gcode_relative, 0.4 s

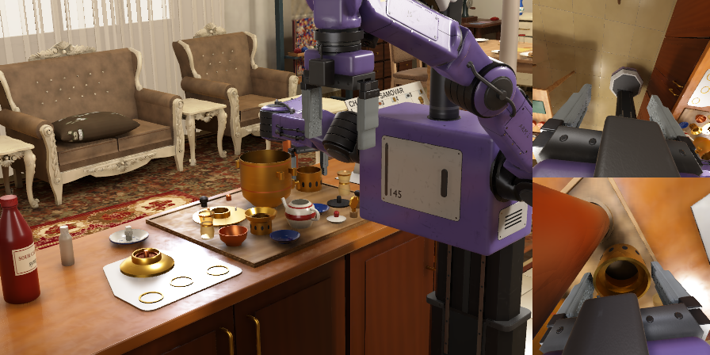R -261 -705 987, 0 0 -100, -92 39 0, 94. L 560 169 1409, 0 0 -100, 0 -100 0, 94. Base. Camera 1374 908 1684, -64 -71 -29, -73 68 -3

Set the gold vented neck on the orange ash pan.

T1 G91 G1 X0.2 Y-0.3 Z-5.5
